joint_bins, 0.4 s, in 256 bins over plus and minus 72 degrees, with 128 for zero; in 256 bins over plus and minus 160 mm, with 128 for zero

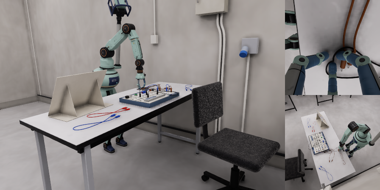R joints -7 40 120 -4 13 33, 384 54 765, -1 0 -100, 93 -37 -1, 19, tips 0 -17 147, 15 9 146, -15 9 146. Torso joints 277. Base. Camera 1717 -1517 1174, -62 75 -23, 77 63 -3

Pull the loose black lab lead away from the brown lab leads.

129 128 128 128 128 127 19 128 132 128 125 126 128 130 126 128 128 128 128 128
